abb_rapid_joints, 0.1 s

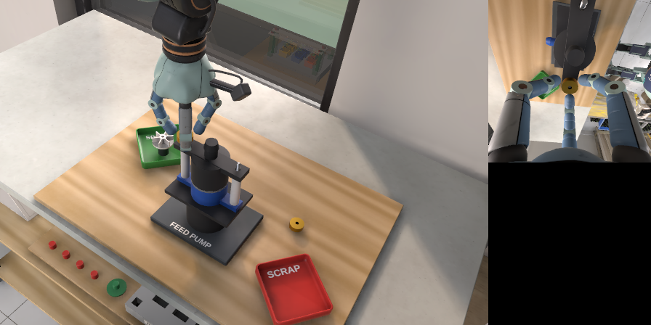R joints 15 12 95 3 62 -167, 452 -119 204, 1 0 -100, -87 49 -1, 33, tips 0 -25 147, 22 12 147, -21 12 146. Torso joints 166. Camera -19 -392 689, 67 24 -71, 41 -91 9
MoveAbsJ [15.1,11.8,95.2,3.4,62.0,-167.1], vmax, fine, tool0;
g_MoveTo 33.4;
Set_thumb [0.0,-24.6,146.5];
Set_index [21.6,12.1,146.7];
Set_middle [-21.5,12.2,146.5];
Set_torso [165.9];

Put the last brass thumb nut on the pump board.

MoveAbsJ [15.1,12.0,95.5,3.4,61.5,-167.1], vmax, fine, tool0;
g_MoveTo 33.1;
Set_thumb [0.0,-24.0,146.6];
Set_index [20.9,12.3,146.5];
Set_middle [-21.3,11.8,146.5];
